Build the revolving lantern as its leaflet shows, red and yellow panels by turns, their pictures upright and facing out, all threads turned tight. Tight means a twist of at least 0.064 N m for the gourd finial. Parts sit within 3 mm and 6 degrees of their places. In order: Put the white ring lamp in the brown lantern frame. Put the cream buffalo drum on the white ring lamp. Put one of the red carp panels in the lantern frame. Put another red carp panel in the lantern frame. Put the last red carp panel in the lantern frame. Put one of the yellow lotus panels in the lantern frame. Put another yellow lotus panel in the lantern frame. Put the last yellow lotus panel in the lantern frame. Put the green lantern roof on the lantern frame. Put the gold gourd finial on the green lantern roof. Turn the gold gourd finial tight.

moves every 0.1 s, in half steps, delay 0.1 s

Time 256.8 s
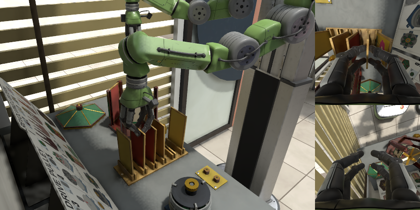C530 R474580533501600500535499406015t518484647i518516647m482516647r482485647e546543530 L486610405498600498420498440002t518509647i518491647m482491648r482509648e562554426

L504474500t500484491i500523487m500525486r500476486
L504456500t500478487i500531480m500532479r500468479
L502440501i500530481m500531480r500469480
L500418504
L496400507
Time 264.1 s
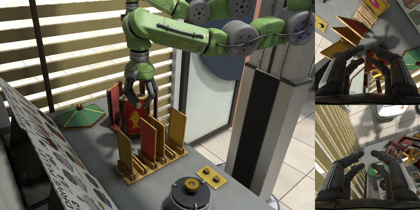C530 R474580533501600500535499406015t518484647i518516647m482516647r482485647e546543530 L488600425501600500400501504014t518515647i518485647m482485647r482516647e564548434

L516500454500430500500
L518502455500434500500
L516502459501444498500
L513500464499454497500
L511500474498466499500
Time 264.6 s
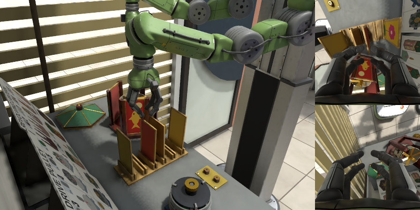C530 R474580533501600500535499406015t518484647i518516647m482516647r482485647e546543530 L492601414501600501412501453014t518515647i518485647m482485647r482516647e566551430

L507500481500478500500
L506498487500488500500
L506498492500492500500
hold
hold
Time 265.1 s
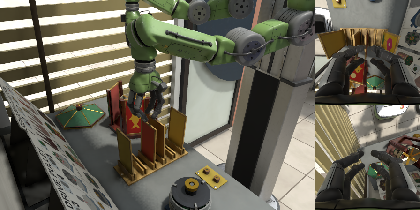C530 R474580533501600500535499406015t518484647i518516647m482516647r482485647e546543530 L493601410501600501421502439014t518515647i518485647m482485647r482516647e566551428

hold
L504506502499500502500
L505514503498500504500
L509526504496500505500
L511534505496500505500
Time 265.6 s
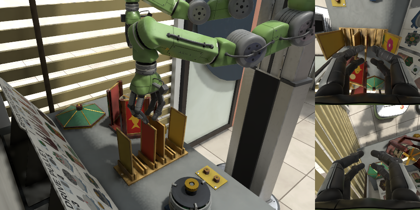C530 R474580533501600500535499406015t518484647i518516647m482516647r482485647e546543530 L494605411499600499421499439014t518515647i518485647m482485647r482516647e568554429

L509532504
L506526501
L503516499
L503512499
hold
